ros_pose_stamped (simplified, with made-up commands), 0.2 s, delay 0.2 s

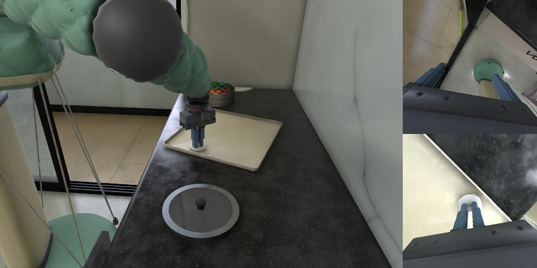R 589 -245 24, 0 0 -100, -96 -29 0, 11. L 456 451 242, 0 0 -100, 0 -100 0, 110. Base. Camera 393 -1066 515, 22 85 -47, 97 -24 0
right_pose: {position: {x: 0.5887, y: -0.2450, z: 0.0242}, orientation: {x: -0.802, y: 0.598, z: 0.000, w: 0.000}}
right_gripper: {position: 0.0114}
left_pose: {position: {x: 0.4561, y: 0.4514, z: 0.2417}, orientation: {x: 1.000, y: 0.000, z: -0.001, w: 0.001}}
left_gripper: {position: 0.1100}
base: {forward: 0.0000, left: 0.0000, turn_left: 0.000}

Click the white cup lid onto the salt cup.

right_pose: {position: {x: 0.5910, y: -0.2375, z: 0.0463}, orientation: {x: -0.802, y: 0.597, z: 0.001, w: 0.001}}
right_gripper: {position: 0.0065}
left_pose: {position: {x: 0.4563, y: 0.4514, z: 0.2416}, orientation: {x: 1.000, y: 0.000, z: -0.002, w: 0.001}}
